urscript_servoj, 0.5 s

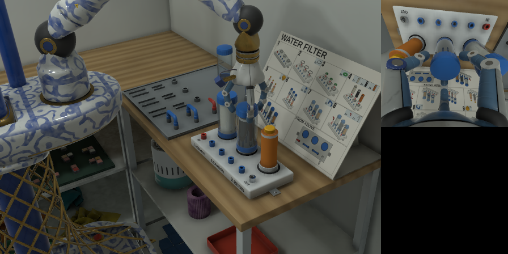R joints 35 43 -11 82 9 56 -115, 463 -361 162, 0 0 -100, 40 92 0, 67, tips 0 -42 146, 35 21 146, -36 21 146. Torso joints 583. Base. Camera -135 -1278 782, 36 77 -52, 89 -45 -6
servoj([0.6086, 0.7517, -0.1906, 1.4288, 0.1595, 0.9799, -2.0004])
rq_move(135)
set_thumb([0.000, -0.042, 0.146])
set_index([0.035, 0.021, 0.146])
set_middle([-0.036, 0.021, 0.146])
set_torso([0.583])
set_base([0.000, 0.000, 0.0000])

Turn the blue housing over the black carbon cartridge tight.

servoj([0.6127, 0.7509, -0.1830, 1.4271, 0.1524, 0.9811, -2.0328])
rq_move(151)
set_thumb([0.000, -0.036, 0.146])
set_index([0.031, 0.019, 0.146])
set_middle([-0.032, 0.018, 0.146])
